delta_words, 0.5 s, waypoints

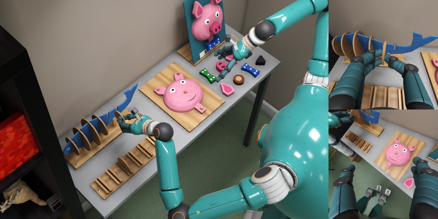R 220 1493 1207, -65 75 -11, 8 22 97, 126, tips 0 -75 146, 12 74 147, -12 74 147. L -153 1592 1022, -66 51 56, 66 4 75, 0, tips 0 8 144, 12 -7 146, -12 -8 146. Base. Camera 1778, 0 83 56, 100 0 0

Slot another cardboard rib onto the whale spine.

R right 0 tipaway 0 L left 16 down 4 away 75 tipaway 0t500470480i500526485m500523487 B500500500
